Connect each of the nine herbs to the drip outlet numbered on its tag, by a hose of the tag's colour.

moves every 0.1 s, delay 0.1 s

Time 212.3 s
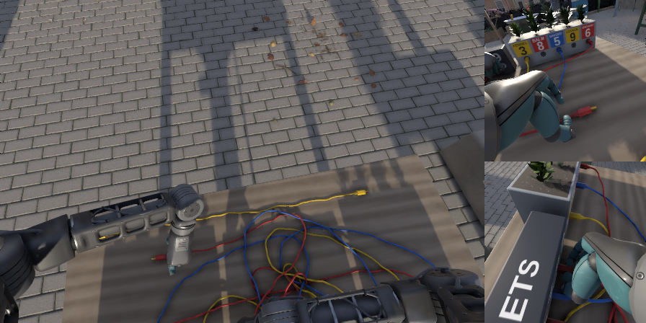C567 R510693199534587465406534496000t514537605i519560608m506545563r490543556e606637233 L444692256462592494485500599014t517474606i517432608m507456574r490460566e395607246

Rt505518488i504478485 L489519498
R500499504t506521486i505476484 L497515500
Rt506523484i506475481 L500510501e504502502
Rr500499501 L500505501
Rm500500501
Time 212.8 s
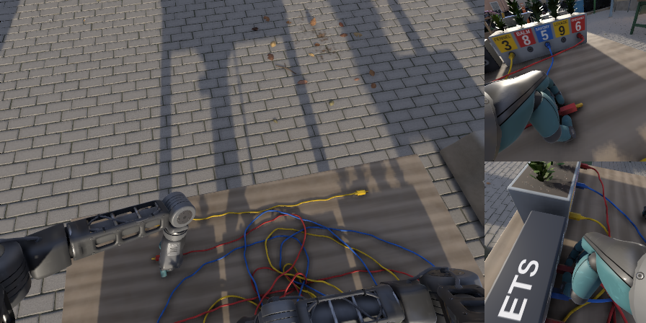C567 R510693199534588465406534495000t515537605i518559608m507545562r490544555e606637233 L438701254461592495487501599014t517474606i517432608m507456574r490460566e394609244

hold
L500502501
Rt504518489i504480487 Lt500497501i501505500
R500500503t501507497i501492497 L499501501
Rt500499500i500501500 L499500500t499497501i500505500
R500500502t500497501i499503500 Lt499497500i500505500
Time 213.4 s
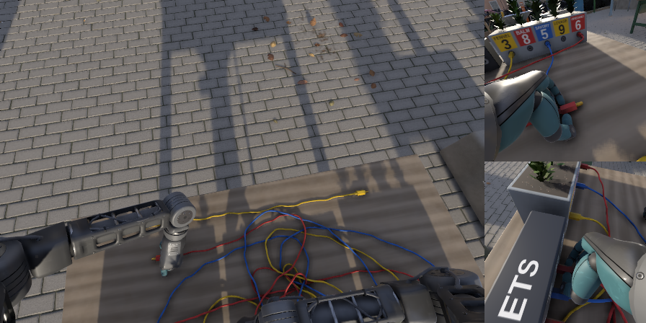C567 R510693199533588465406534495001t514536605i518559608m506545563r490543556e606637233 L438701254461592495487500599010t518472606i518436608m507456574r490460566e394609244

R501500501t500495501i499504499 L500500500i500505500
Rt501490502i499508499m500499505r500498504 Lt500497500i501505500
Rt502492501i499507499m500499506r500497506 Lt500499499i501503498
Rt502496500i500503500m500500506r500498507 Lt501491496i502509495m500500497r500499498
Rm500500506r500500506 Lt501485492i502514491r500500497
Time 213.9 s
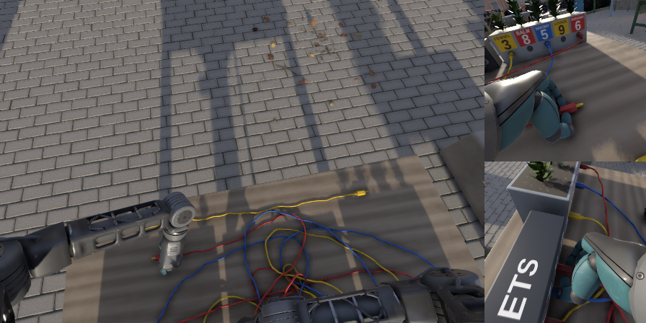C567 R510693199533588466406534496015t516526607i517568608m506544567r490541559e606637232 L438701254461592495487500599006t518469606i518441608m507456574r490460566e394609244

Rt501500500i500499500m500499505r500500504 Lt501490495i501509495m500500497r500500497
Rt501501500 Lt501494497i498505497m500500497r500500497
Rm500500502 Li496504498m500500497r500500497
Lm500500497r500500497
Lm500500497r500499497
